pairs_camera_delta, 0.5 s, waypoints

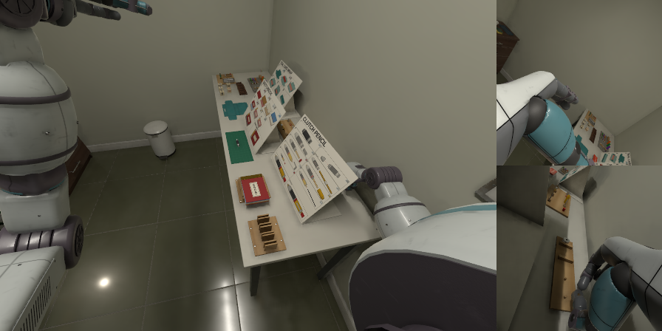R 466 82 909, 3 60 80, 4 -80 60, 4, tips 24 39 134, 27 72 136, 9 55 80. L -276 -356 422, 59 -33 74, 79 41 -45, 119, tips 21 14 152, 30 -130 154, 6 -130 154. Base. Head -22 46. Camera 748, 0 -69 -72

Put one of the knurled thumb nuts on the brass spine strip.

R: position x=+0 y=-10 z=-64 rotation rx=+17.5 ry=-1.2 rz=-2.0 grip=-4 thumb thumb_x=+1 thumb_y=+6 thumb_z=-3 index index_x=+1 index_y=-5 index_z=-2 middle middle_x=+0 middle_y=+0 middle_z=+0 | L: position x=+0 y=+0 z=-1 | base forward=+0 left=+0 turn_left=+0.0 | head pan=-0.1 tilt=+0.0
